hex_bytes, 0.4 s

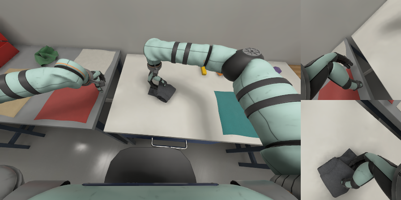R 54 438 337, 65 73 -22, -69 68 24, 38, tips 13 14 104, 18 65 105, 3 65 105. L -242 403 315, 0 100 0, 10 0 -100, 50, tips 13 -8 104, 18 -71 105, 4 -71 105. Base. Head 0 50. Camera 1306, 0 87 50, 100 0 0

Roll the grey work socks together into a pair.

7FF7826B65358087FC6FE7FE7E88088018118067FF80C8018008008008008008005FE800800800800800800800800800800800800800800
